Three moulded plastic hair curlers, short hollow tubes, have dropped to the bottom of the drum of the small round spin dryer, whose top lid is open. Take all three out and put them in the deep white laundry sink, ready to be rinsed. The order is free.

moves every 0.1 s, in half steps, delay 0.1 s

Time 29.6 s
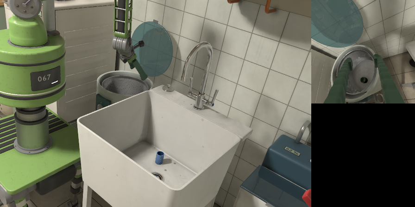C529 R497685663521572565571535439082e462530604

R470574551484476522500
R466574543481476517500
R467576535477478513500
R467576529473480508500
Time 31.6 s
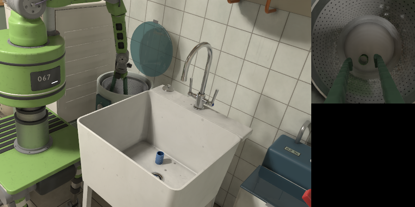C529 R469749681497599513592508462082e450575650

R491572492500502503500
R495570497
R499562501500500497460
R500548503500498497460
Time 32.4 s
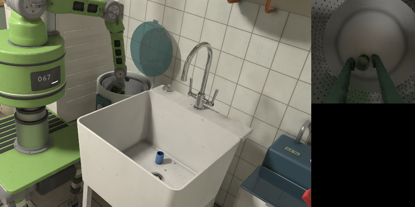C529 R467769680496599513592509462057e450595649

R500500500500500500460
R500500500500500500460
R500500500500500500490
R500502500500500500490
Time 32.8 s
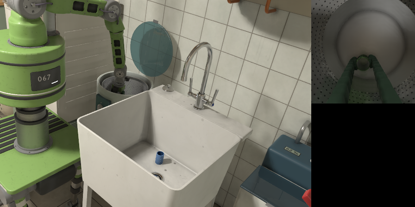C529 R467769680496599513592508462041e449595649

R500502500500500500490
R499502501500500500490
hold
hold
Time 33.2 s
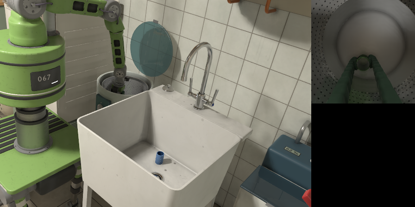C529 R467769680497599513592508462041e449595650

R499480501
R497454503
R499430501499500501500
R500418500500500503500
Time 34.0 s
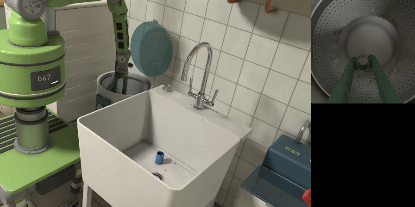C529 R471738680494598519589514457041e453565645

R536402492523518514500
R535408491529520512500
R532414491531520510500
R532418488531520505500
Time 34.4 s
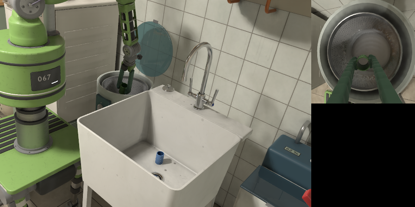C529 R479717678491591539580530449041e460550630

R531420483530522500500
R531422478530524498500
R533424471526524493500
R533424465523524487500
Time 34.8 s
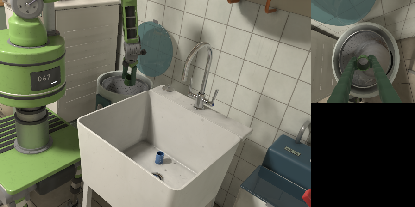C529 R486700673502581559572540443041e462539616

R534424457519524483500
R533426447514526480500
R534428435507526478500
R533432426503526476500
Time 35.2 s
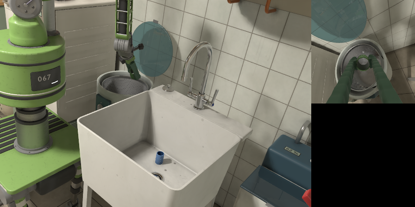C529 R493683662526572564566536433041e460528605

R532438416500524482500
R531442411499522490500
R530448410500520494500
R530452407499522496500
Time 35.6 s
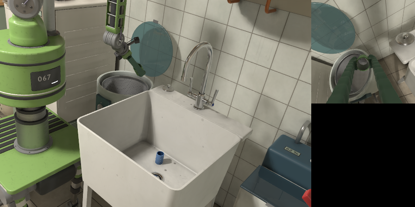C529 R500670642543569558556530423041e456517592

R532458403499522496500
R533464401499522496500
R533470399500522497500
R533478399499522499500
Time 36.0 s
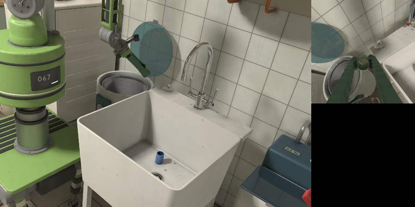C529 R507661620554567551544529415041e451510578

R533486396497522497500
R535496394497524497500
R531512396499524499500
R522530398499522501500
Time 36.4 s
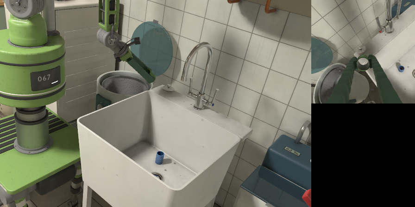C529 R514661597563567541530528409041e450510566

R513548403500520506500
R503562409499520508500
R494574420496516511500
R487582428495514515500
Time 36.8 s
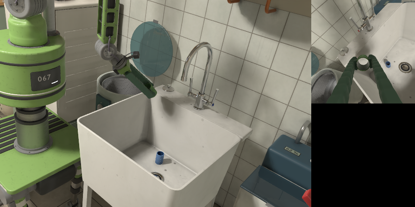C529 R515674577564570532516529406041e455520553

R483590435490510519500
R480592441486504523500
R476594446483500526500
R472596450480496529500
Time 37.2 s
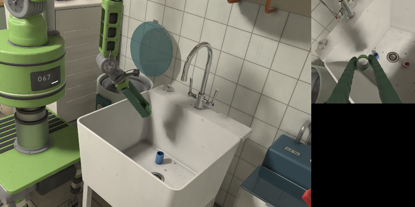C529 R511694564553581524509524403040e460530546

R470598454478494530500
R470598457478494530500
R470598457478494530500
R470598457478492530500
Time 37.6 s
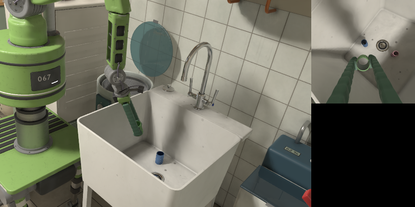C529 R504716554532594514510512401040e466543546

R471598459480494529500
R473596460481496524500
R481596466486496518500
R489594475489498512500
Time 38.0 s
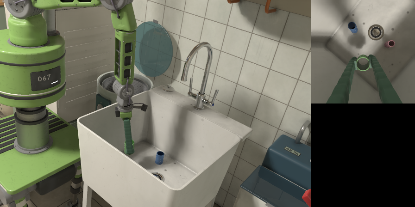C529 R497738546514599504513502401040e472561547

R498584486
R506570495499500501500
R507552496
R506536498500500500536
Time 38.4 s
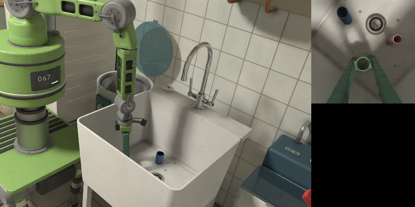C529 R497754544510599502514500401041e474576547

R504518499
hold
hold
hold
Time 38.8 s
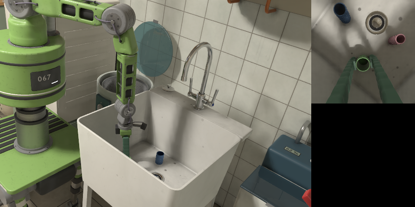C529 R497757544510599501513500401056e474579547

hold
hold
hold
hold
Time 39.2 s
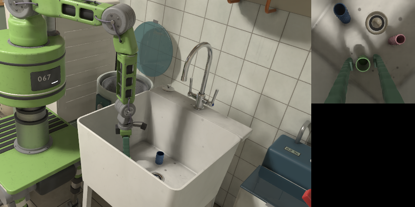C529 R497756544510599501513500401077e474579547

hold
R500480500
R500458500
R500440500
R497430500500500500500
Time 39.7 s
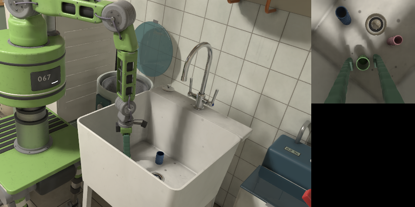C529 R497750544511599501513500401077e474571547

R500418500502502496500
R501408499505502490500
R506404495508504485500
R510404494510506481512
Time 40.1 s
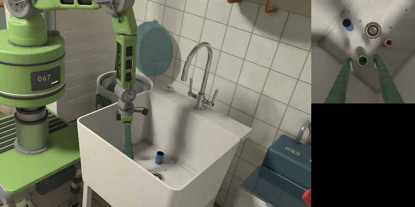C529 R499731543516599503512501401077e469552545

R513404494513506478500
R516402491514508474529
R519404488515508471500
R519404488515508471540
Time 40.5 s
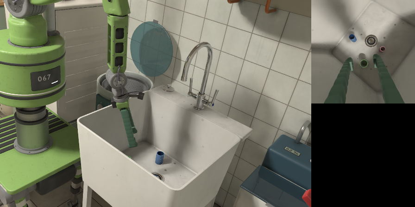C529 R502709541535593510507508401078e459535538

R520402490513506470540
R522402489512506468540
R522404489510506469539
R522406489509506471534
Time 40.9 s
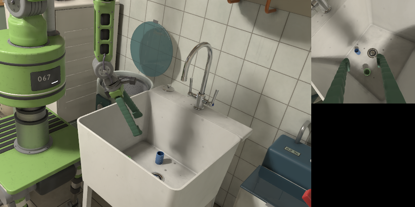C529 R507688538555582514504514401111e448523533

R518412490506504473500
R516424491504502478500
R515438492504500483500
R510454494502500487500
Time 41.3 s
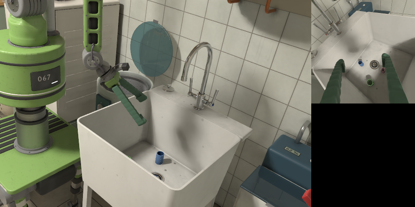C529 R510669536569570515504517401140e441515532

R504476496
R503492500500500497500
hold
hold
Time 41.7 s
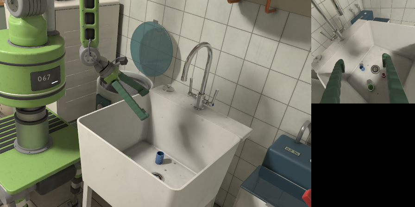C529 R511665536572567515505517402140e439513532

hold
hold
hold
hold
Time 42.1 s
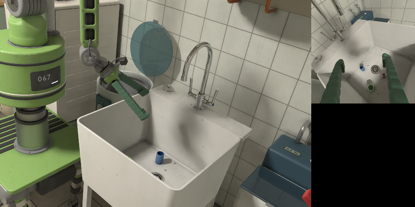C529 R511665536572567515505517402140e439514532

hold
hold
hold
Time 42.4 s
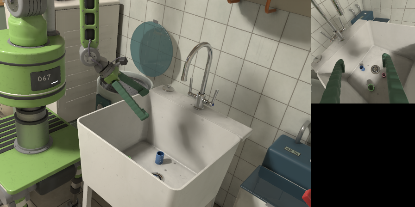C529 R511665536572567515505517402140e439514532

hold
hold
hold
hold
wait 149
done
